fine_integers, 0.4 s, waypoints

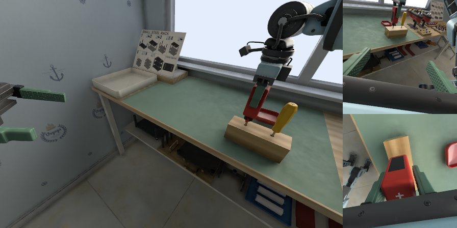R 550 -368 179, 1 -1 -100, 61 -79 1, 49. L 495 168 250, 1 -96 -26, -100 -1 1, 110. Base. Camera 243 -19 395, 79 -18 -59, -22 -98 0
54997,-36788,17895,29670,10079,59,4868,49518,16828,25004,14135,-13926,10735,11000,0,0,0

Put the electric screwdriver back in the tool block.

54995,-36780,18060,29672,10080,48,5782,49506,16834,25002,14135,-13925,10735,11000,-8,-20,-1
